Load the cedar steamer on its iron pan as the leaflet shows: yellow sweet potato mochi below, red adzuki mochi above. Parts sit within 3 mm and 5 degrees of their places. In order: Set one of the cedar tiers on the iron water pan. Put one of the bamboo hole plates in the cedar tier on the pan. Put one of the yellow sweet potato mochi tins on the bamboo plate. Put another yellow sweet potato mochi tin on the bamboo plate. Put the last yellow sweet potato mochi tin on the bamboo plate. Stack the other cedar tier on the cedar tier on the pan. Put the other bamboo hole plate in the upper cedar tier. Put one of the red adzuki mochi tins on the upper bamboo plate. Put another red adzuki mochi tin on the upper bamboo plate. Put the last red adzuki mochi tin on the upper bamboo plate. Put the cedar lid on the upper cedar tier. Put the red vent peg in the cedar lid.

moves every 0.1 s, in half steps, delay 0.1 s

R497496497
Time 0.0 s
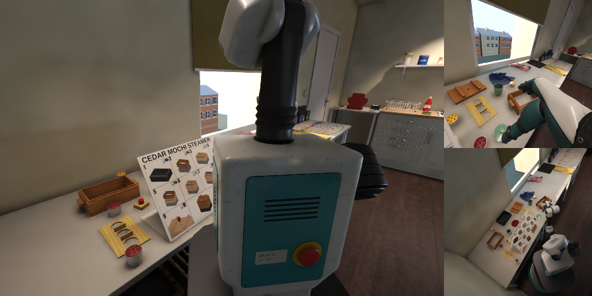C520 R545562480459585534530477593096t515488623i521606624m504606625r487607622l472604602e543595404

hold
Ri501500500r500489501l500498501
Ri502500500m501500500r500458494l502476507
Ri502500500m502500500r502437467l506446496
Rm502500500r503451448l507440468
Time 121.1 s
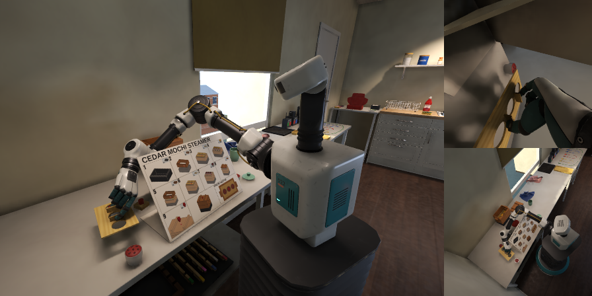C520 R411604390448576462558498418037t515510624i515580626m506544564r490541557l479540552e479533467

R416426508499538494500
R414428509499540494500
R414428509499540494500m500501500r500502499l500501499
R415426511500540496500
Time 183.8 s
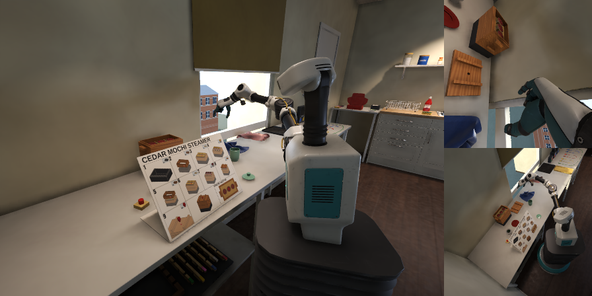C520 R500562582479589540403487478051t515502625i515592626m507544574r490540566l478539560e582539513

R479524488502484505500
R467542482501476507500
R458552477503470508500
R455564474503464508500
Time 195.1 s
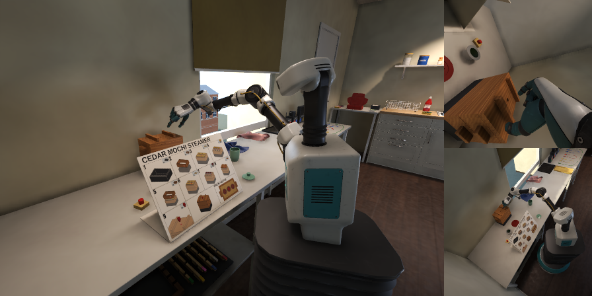C520 R436565521444581517446480418046t515505624i515589626m507543574r490540566l478538559e543522498

hold
R504496495
B502502502
B509509508
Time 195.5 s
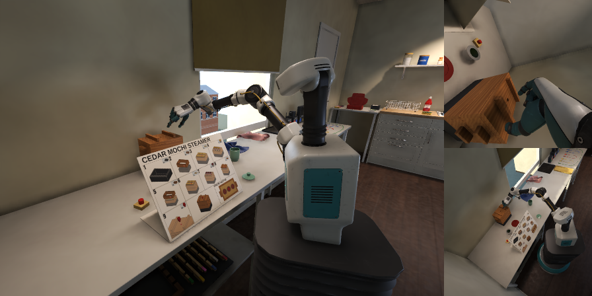C520 R436565521444582516446479418046t515505624i515589626m507543574r490540566l478538559e543522498

R500496496502500501500 B520519517
B530528525
B536535531
B539539534
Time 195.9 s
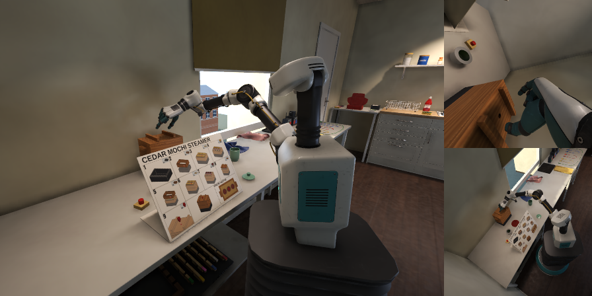C520 R419564507443581514451479416046t515505624i515589626m507543574r490540566l478538559e531522491

B540540535
B537536532
B530530526
B521521519
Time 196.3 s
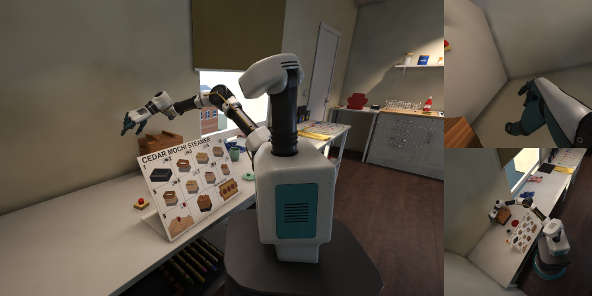C520 R388565479443581509459480411046t515505624i515589626m507543574r490540566l478538559e502522475

B511510510
hold
hold
hold
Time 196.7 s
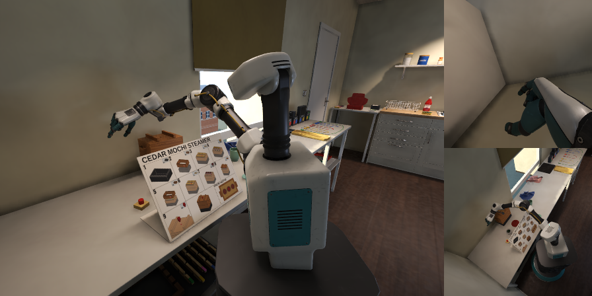C520 R382564473442581507461480410046t515505624i515589626m507543574r490540566l478538559e493522468

hold
R494498488
hold
hold
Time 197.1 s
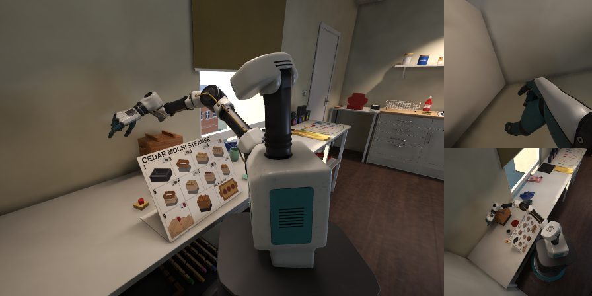C520 R382565472442581507461480410046t515505624i515589626m507543574r490540566l478538559e492522468

hold
hold
hold
hold
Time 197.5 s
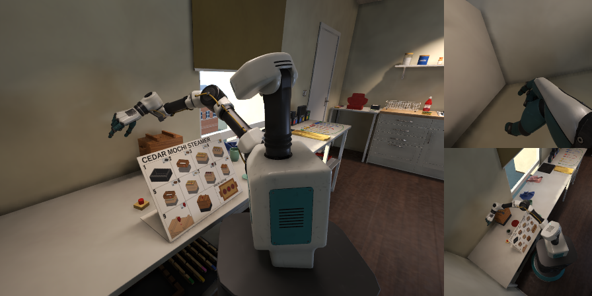C520 R382565473442581507461480410046t515505624i515589626m507543574r490540566l478538559e492522468

R513510482502494501500
R527526470503486502500
R542544452506476505500
R552554442508470506500
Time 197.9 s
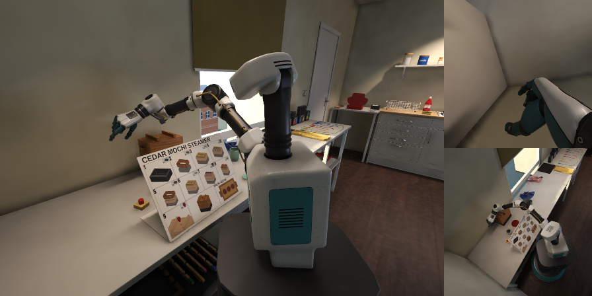C520 R385568469441581505466481408046t515505624i515589626m507543574r490540566l478538559e494522469

R558562431510466507500
R562568429510464507500
R560570427511464505500
R561570426511464505500
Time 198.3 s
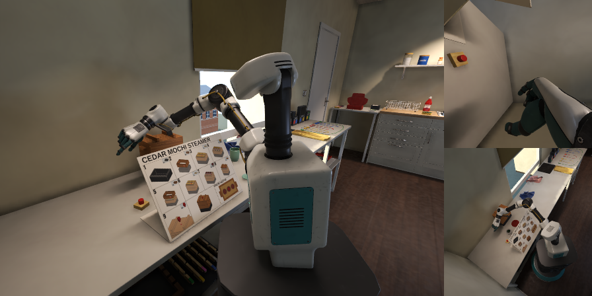C520 R395580457437578496488486402046t515505624i515589626m507543574r490540566l478538559e500522473

R561570426511462505500
R563570427510462507500
R563570427510462507500
R560568427509464504500
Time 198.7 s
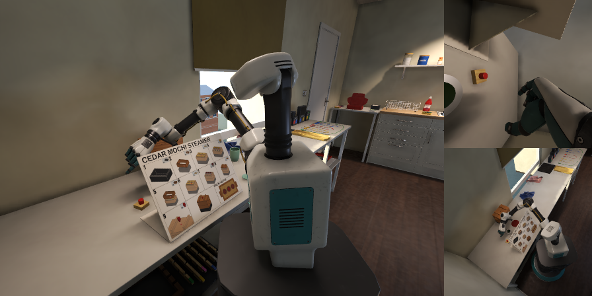C520 R406594443436576487512493401046t515505624i515589626m507543574r490540566l478538559e503524476

R558568431509466504500
R551566436509470504500
R538562454506478505500
R523554472503486502500
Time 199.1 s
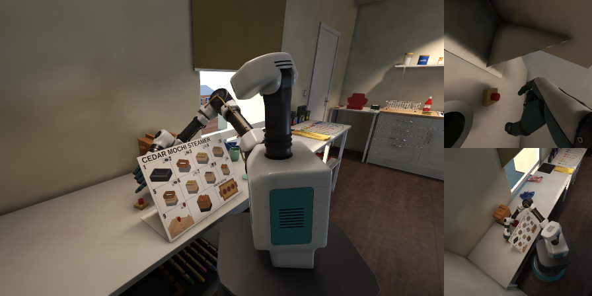C520 R416607430437574478533499406046t515505624i515589626m507543574r490540566l478538559e502526477

R508534489
R504514495
hold
hold
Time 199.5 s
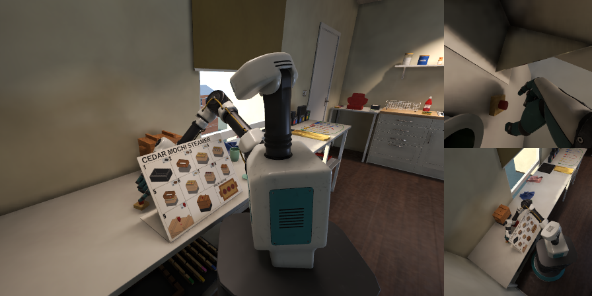C520 R418614428438574476537500407046t515505624i515589626m507543574r490540566l478538559e498528476

hold
hold
R500498500
R498498499
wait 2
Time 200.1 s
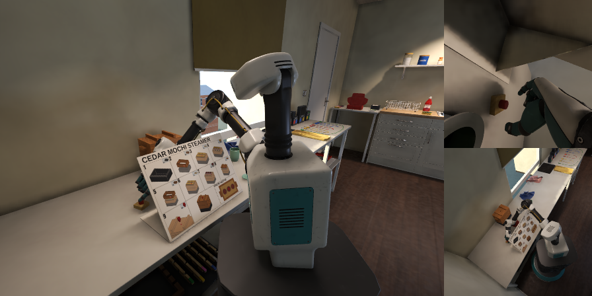C520 R417614428438574476536500407046t515505624i515589626m507543574r490540566l478538559e498528476

hold
R501498498t500504500i500496500
R501500498t500505500
Ri500496500
R504500498t500504500i500496500
R504500498t500504500i500495500
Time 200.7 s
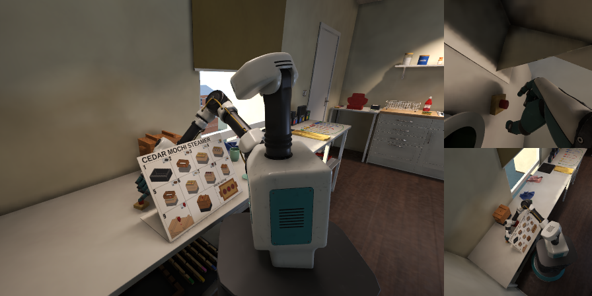C520 R417614428438574476536500407040t515509624i515585626m507543574r490540566l478538559e498528475

R504502498t500504500i500495500
Rt500503500i500495500
R502502497t500503500i500495500
R502508497t500503500i500495500
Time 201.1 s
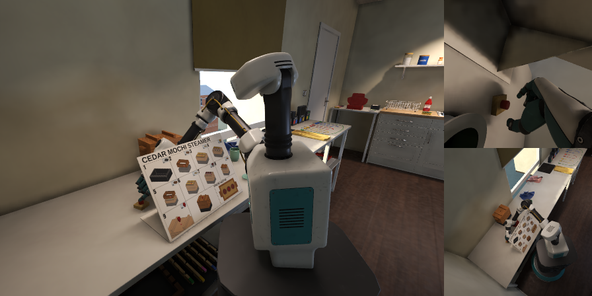C520 R418615429438574476536500407033t515513624i515579626m507543574r490540566l478538559e498529476

R504516498t500504500i500495500
R504522498t500504500i500494500
R502522497t500504500i500494500
R502518497t500504500i500494500
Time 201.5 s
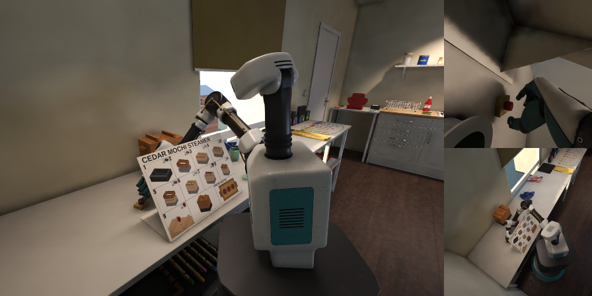C520 R418618428438574476536500407025t515517624i515572626m507543574r490540566l478538559e496530475

R502514497t500504500i500494500
R501506498t500504500i500494500
R501502498t499505500i500494500
Rt500505500i501494500
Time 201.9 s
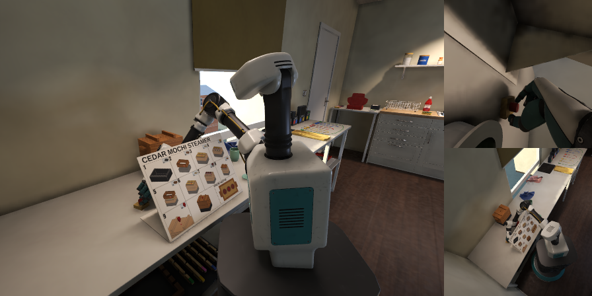C520 R418621428438574476537500407017t515522624i515565626m507543574r490540566l478538559e495531475

Rt500505500i501494500
Rt500505500i501494500
Rt501506499i501492498
Rt502519494i503481492m500500498r500500498l501501498
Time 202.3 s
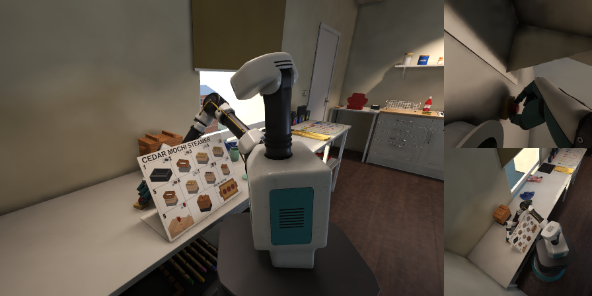C520 R418622428438574476537500407011t515526625i516560627m507543574r490540566l478538559e494531475

Rt503531488i505471485m500500497r500500497
Rt503534486i506469483m500500497r500500497l501501497
Rt504535486i507467483m500500497r500500497
Rt504534486m500500497r500500497l500500498
